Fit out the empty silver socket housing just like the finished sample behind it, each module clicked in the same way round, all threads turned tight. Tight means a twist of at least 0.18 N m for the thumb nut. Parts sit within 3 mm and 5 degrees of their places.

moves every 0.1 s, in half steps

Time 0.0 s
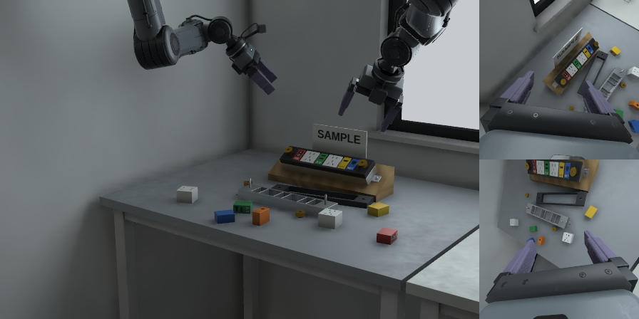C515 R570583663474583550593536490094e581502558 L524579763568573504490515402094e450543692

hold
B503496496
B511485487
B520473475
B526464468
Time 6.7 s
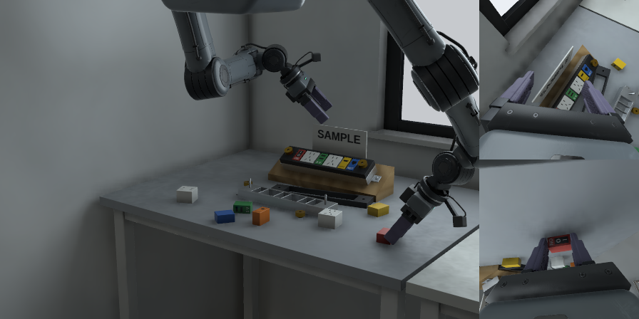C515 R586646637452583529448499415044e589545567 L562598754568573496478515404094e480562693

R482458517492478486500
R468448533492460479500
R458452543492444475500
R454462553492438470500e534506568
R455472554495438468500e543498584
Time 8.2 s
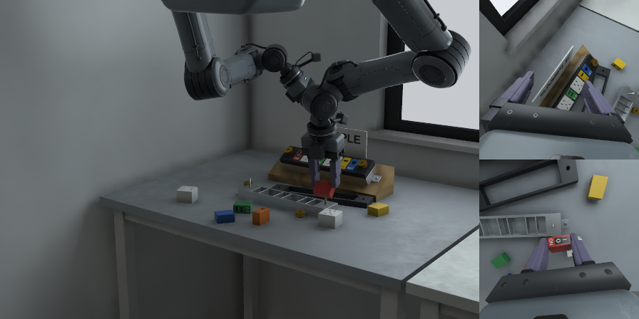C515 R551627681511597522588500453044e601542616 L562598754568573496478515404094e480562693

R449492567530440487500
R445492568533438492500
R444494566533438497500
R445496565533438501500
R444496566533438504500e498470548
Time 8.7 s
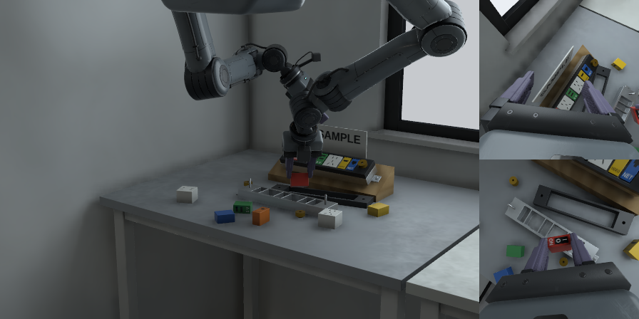C515 R536626699495585552599500510044e605529635 L562598754568573496478516404094e480562693

R441496565532438507500e491504508
R436498561532438511500e486524488
R438500560531440517500e479530489
R438506560530440519500e471522515
R439512555526440520500e461514540
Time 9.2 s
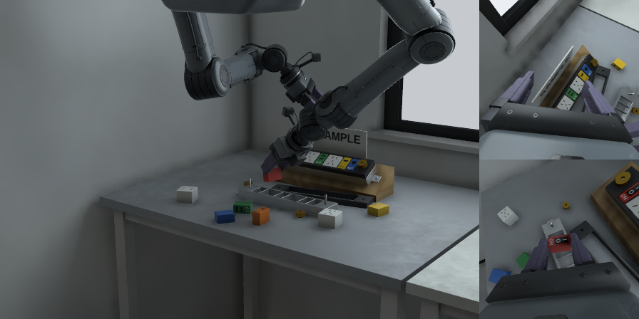C515 R519627716453566559578500563044e600533638 L562598754568573496478515404094e480562693

R453516542517454518500
R469520526510470513500
R485516509507484508500e474516506
Re491510496
hold
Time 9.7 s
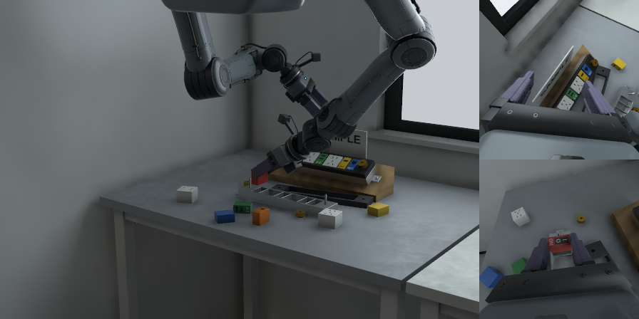C515 R513630720437557552564500577044e592536643 L562598754568573496478515404094e480562693

hold
R498506501498500501500
R497514499
R499518498
R502520499
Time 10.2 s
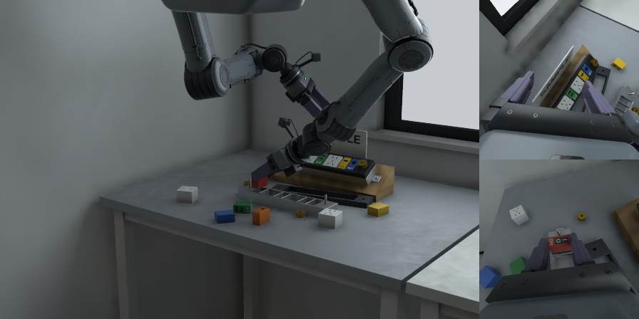C515 R513633720436557552564501577044e590537643 L562598754568573496478515404094e480562693

R500516500
R498512501
R500510500
R500506500
R500502500
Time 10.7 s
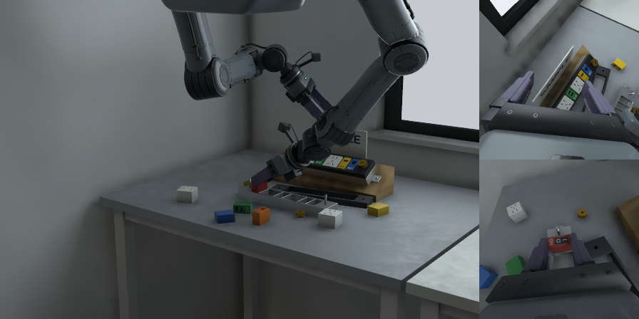C515 R513636720436557552563501577044e588539643 L562598754568573496478515404094e480562693

hold
hold
R502508499
R502516499
R500520500
R500520500
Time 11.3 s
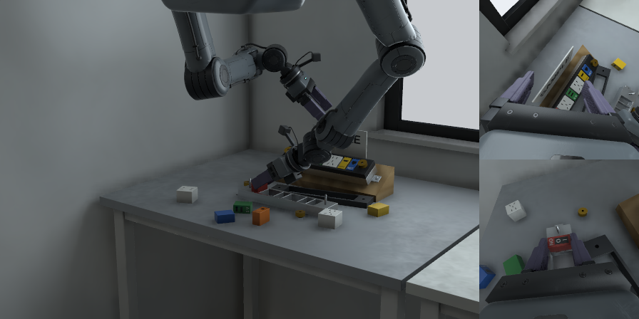C515 R513638720436557552563501577044e586541643 L562598754568573496478516404094e480562693

R500520500
R500522500
R500518500
R501512502
R501506502
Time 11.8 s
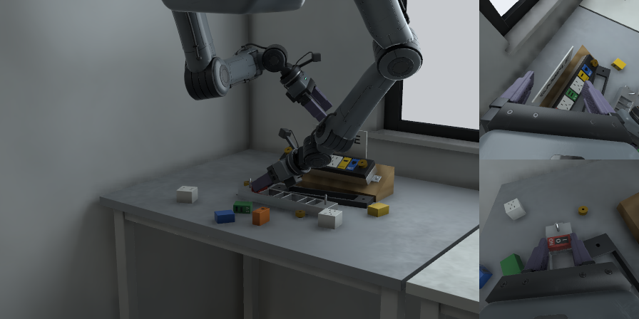C515 R513639720436556552563500578044e585542643 L562598754568573496478515404094e480562693

R501498502
R501496502
hold
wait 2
R501496502500500500511
hold
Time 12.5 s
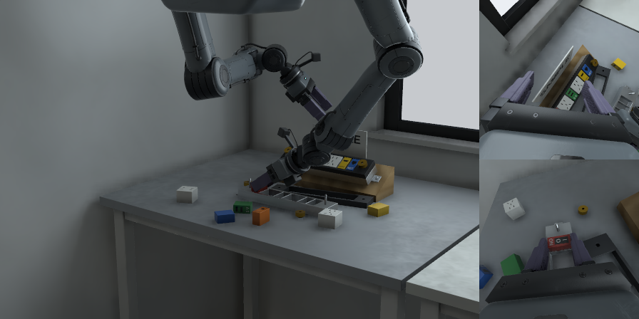C515 R513639720437558552563501577044e585541643 L562598754568573496478515404094e480562693

hold
hold
hold
hold
hold
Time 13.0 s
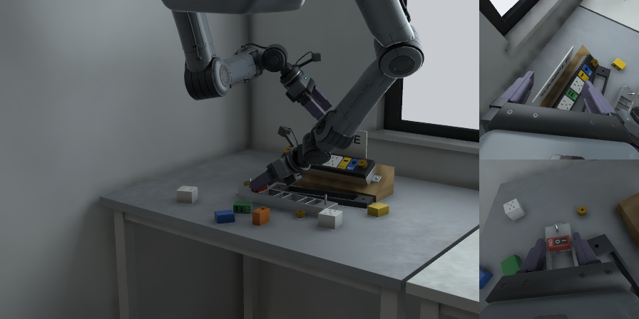C515 R513639720437558552563501577055e586541643 L562598754568573496478515404094e480562693

hold
hold
R509480488499500498500
R519460473497498495506
R539458449492496491500e573466466
